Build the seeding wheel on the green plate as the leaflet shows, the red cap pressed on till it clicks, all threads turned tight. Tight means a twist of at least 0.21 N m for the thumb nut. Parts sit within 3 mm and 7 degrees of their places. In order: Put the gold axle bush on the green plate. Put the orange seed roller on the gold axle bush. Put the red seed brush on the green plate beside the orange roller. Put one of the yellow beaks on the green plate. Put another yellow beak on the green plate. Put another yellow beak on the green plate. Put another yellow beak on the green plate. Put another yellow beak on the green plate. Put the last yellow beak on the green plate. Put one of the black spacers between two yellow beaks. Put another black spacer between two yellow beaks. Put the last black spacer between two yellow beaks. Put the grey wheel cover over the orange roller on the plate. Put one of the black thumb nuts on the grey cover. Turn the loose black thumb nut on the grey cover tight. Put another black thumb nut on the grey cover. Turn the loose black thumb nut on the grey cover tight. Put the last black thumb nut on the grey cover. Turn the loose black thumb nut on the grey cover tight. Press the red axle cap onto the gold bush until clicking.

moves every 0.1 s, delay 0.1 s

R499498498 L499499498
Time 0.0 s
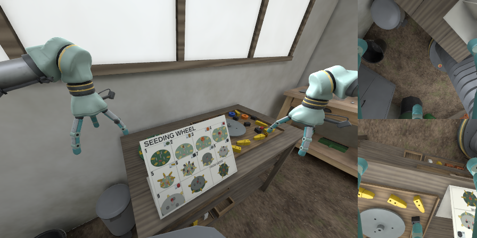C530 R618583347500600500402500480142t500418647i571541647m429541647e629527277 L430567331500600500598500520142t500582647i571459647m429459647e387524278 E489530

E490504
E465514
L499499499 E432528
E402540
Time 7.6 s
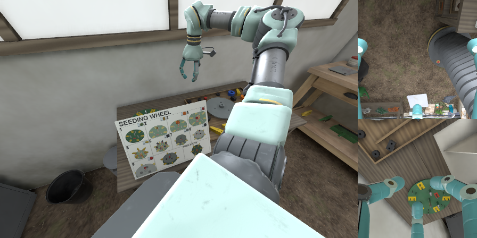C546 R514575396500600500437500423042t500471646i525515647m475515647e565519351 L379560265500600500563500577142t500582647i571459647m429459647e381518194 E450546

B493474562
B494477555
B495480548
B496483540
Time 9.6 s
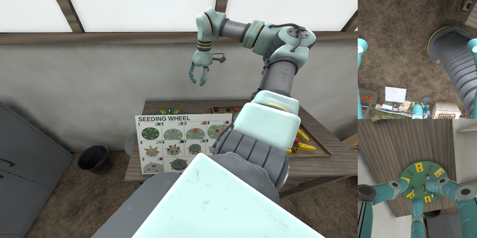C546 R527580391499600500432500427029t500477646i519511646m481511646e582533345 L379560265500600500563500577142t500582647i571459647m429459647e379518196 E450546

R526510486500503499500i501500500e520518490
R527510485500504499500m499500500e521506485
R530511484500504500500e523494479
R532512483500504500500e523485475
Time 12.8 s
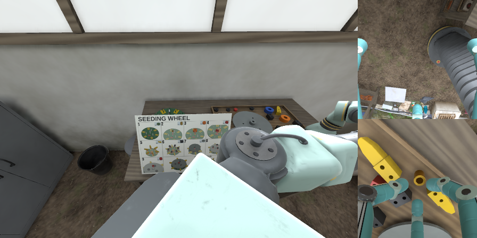C546 R661638334500600500402500479031t500477647i520512646m480512647e622551282 L378560265500600500563500577142t500582647i571459647m429459647e379518197 E450546

hold
hold
R500499500
hold
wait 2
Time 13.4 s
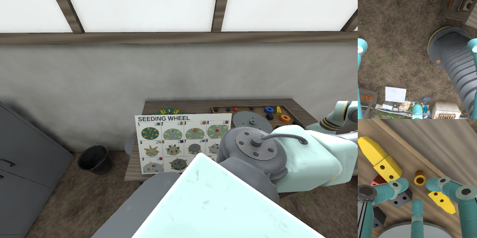C546 R661638334500600500402500479031t500477647i520512646m480512647e622551283 L378560265500600500563500577142t500582647i571459647m429459647e379518197 E450546

R499509497
R498518496
R497526496
R498526497
R499518498
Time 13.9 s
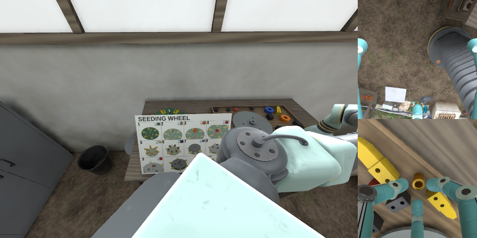C546 R660644333500600500402500479031t500477647i520512646m480512647e622555283 L378560265500600500563500577142t500582647i571459647m429459647e379518197 E450546

R500510498
hold
hold
hold
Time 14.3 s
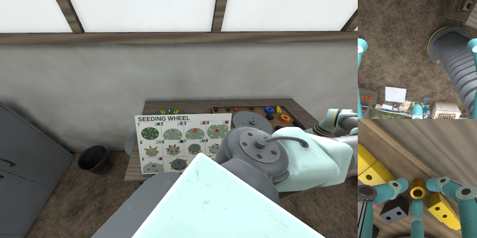C546 R660648333500600500402500479031t500477647i520512646m480512647e622557283 L378560265500600500563500577142t500582647i571459647m429459647e379518197 E450546

Rt500504500i497498500m504498500
Rt500505500i496498500m505497500
Rt500505500i496498500
R500498499t500505500i496498500m505497500
Rt500505500i496498500m505497500
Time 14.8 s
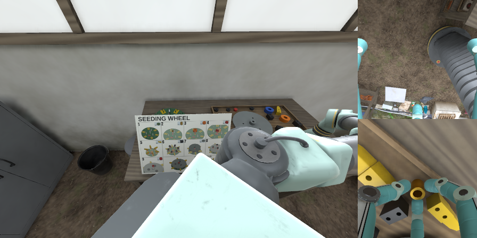C546 R660648333500600500402500479021t500482647i517510647m484509647e622557283 L378560265500600500563500577142t500582647i571459647m429459647e379518197 E450546

Rt500505500i496498500m505497500
Rt500502499i498499499m503498498
Rt500504498i494496497m507496496
Rt500505497i492496496m508495495
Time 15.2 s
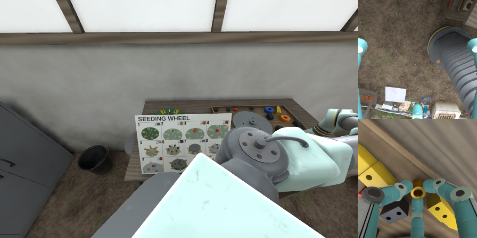C546 R660648333500600500402500479018t500484647i515509647m485509648e622557283 L378560265500600500563500577142t500582647i571459647m429459647e379518197 E450546

Rt500506497i493496496
hold
Rt500504498i494497497m506496497
Ri495498498m505497497
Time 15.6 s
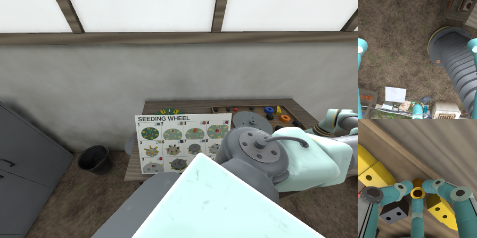C546 R660648333500600500402500479016t500484647i515508646m486508647e622557283 L378560265500600500563500577142t500582647i571459647m429459647e379518197 E450546

hold
hold
R497482500
R490466502
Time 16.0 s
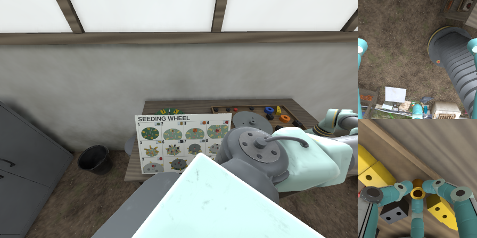C546 R660648333500600500402500479017t500484646i515508646m486508647e622557283 L378560265500600500563500577142t500582647i571459647m429459647e379518197 E450546

R470458509
R448461517500499501500e498460492
R430471523500498501500e497466497
R422480526500498501500i494497497m506496497e497475505
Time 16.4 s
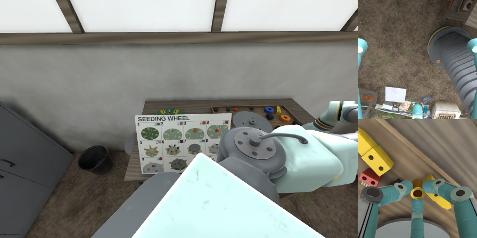C546 R650636337500600500402500478017t500484646i515508646m486508647e621544281 L378560265500600500563500577142t500582647i571459647m429459647e379518197 E450546

R419488527500498500500t500505498m507495497e496480511
R417492528500497500500i493497497e496487518
R417495527e495491526
R416496527501497501500i494497497
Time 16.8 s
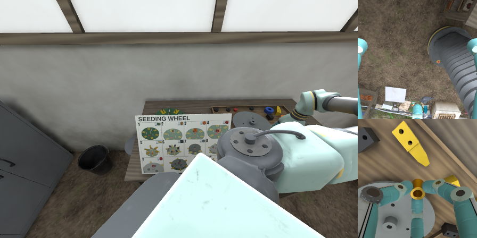C546 R625632345501600500403501476017t500484646i514508646m485508647e620539285 L378560266500600500563500577142t500582647i571459647m429459647e379518197 E450546

R416496527
R416496527500498501500
R417495527500498500500e487506550
R417496527500498500500t500504498i496498498m506497497
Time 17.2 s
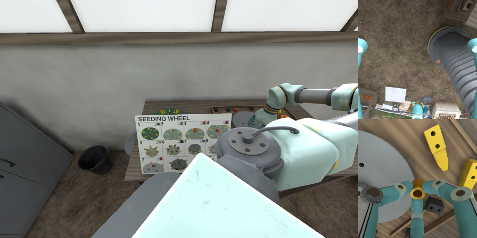C546 R598631354500600500404500473017t500484646i514508646m485508647e617538298 L378560265500600500563500577142t500582647i571459647m429459647e379518197 E450546

R417496527500498500500
R417496527501498500500i495497498m507496497
R416495527500498501500t500505498i494496497
R416495527500497501500m507495496e466522562
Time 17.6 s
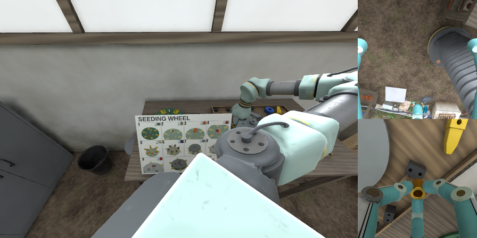C546 R572631363501600500404501471017t500484646i515508646m486508647e610542316 L379560265500600500563500577142t500582647i571459647m429459647e379518197 E450546

R416495527e462526561
R416496527501498500500
R417495528501498500500i493497497m507496497
R417496527501498500500
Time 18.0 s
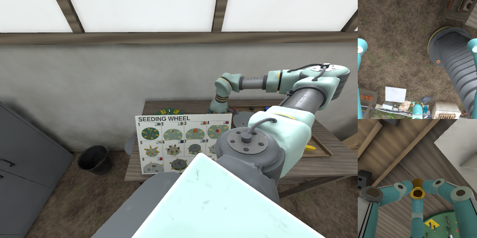C546 R548630371501600500405501469017t500484646i515508646m486508646e601548330 L379561265500600500563500577142t500582647i571459647m429459647e379518196 E450546

R417495527500497500500
R417496527
R416495527501497500500
R417495527
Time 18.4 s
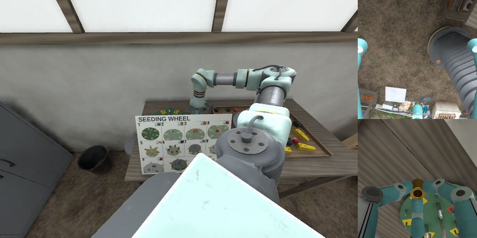C546 R519629381501600500406501466017t500484646i514508646m486508647e577558351 L379561265500600500563500577142t500582647i571459647m429459647e379518196 E450546

R418495526501498501500
R423496524500498500500i495498498m506496497
R434499520t500504498i496498498m505497497
R449502515501498500500
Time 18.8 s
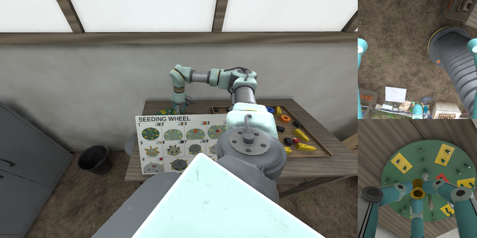C546 R493628389501600500407501464017t500484646i515508646m486508647e554564360 L379561265500600500563500577142t500582647i571459647m429459647e379518196 E450546

R469502509
hold
hold
hold
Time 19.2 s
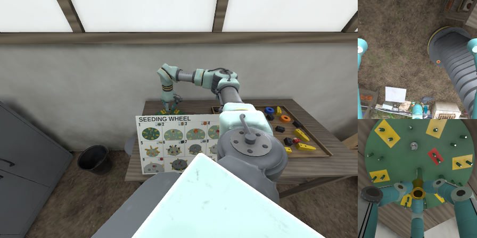C546 R483629392501600500407501462017t500484646i515509646m485508646e546565361 L379561265500600500563500577142t500582647i571459647m429459647e380518196 E450546

hold
hold
Re496498501
Re495493502
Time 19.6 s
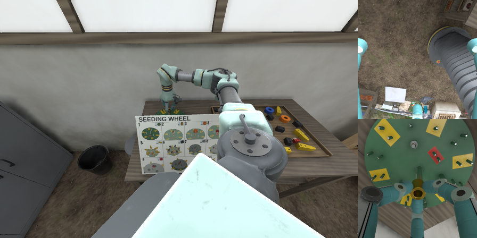C546 R483629392501600501407501462017t500484646i515509646m485508646e546565361 L379561265500600500563500577142t500582647i571459647m429459647e380518196 E450546

Re495486503
Re494483503
Re493482502
Re492481501
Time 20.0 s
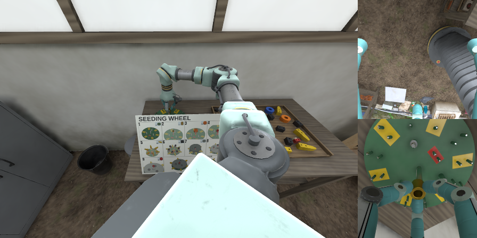C546 R483629392501600501407501462017t500484646i515509646m485508646e546560362 L379560265500600500563500577142t500582647i571459647m429459647e380517196 E450546

Re491480501
R500498499500500500500e490477502 Le500500503
Re488471503
Re489470502 Le500500504
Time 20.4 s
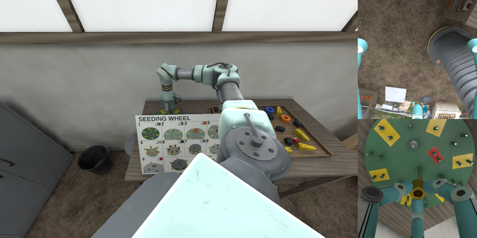C546 R483629392501600500407501462017t500484646i515509646m485508646e545556362 L379560265500600500563500577142t500582647i571459647m429459647e380517196 E450546

hold
hold
hold
hold
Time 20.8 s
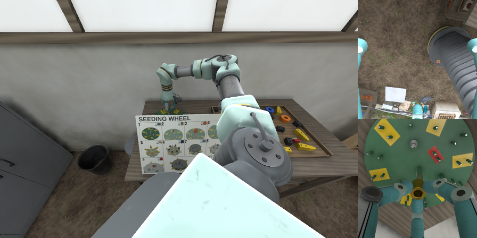C546 R483629393501600500407501462017t500484646i515509646m485508646e544551362 L379560265500600500563500577142t500582647i571459647m429459647e380518196 E450546

hold
hold
R499499496499500499500
R499500495
R499505495
